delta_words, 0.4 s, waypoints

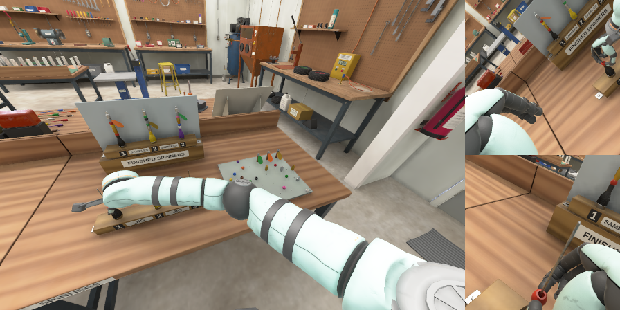R -370 470 282, -37 90 -21, -47 0 88, 4, tips 15 26 91, 15 49 92, 6 37 57. L -457 233 -2, 0 100 0, 34 0 -94, 81, tips 13 10 103, 18 -89 104, 3 -90 105. Base. Head -20 32. Camera 550, 3 63 77, 100 -5 0

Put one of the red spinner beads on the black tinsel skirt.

R right 2 up 1 away 1 cw 1 close 4t500503499i501496498m500500500 L right 1 tipaway 0 B500500500
